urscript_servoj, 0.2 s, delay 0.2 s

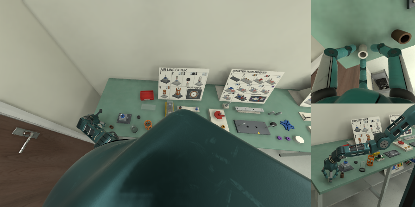R joints -4 33 44 -26 -44 -138, 604 1 883, 0 0 -100, -91 42 0, 43, tips 0 -29 153, 26 15 152, -26 15 152. Torso joints 840. Base. Camera 69 -54 1718, 29 -40 -87, -81 -59 0
servoj([-0.0664, 0.5696, 0.7760, -0.4571, -0.7653, -2.4086])
rq_move(181)
set_thumb([0.000, -0.029, 0.153])
set_index([0.026, 0.015, 0.152])
set_middle([-0.026, 0.015, 0.152])
set_torso([0.840])
set_base([0.000, 0.000, 0.0000])

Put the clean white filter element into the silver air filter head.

servoj([-0.0665, 0.5683, 0.7784, -0.4569, -0.7663, -2.4093])
rq_move(208)
set_thumb([0.000, -0.019, 0.153])
set_index([0.019, 0.012, 0.152])
set_middle([-0.019, 0.011, 0.152])
set_base([0.000, 0.000, 0.0002])
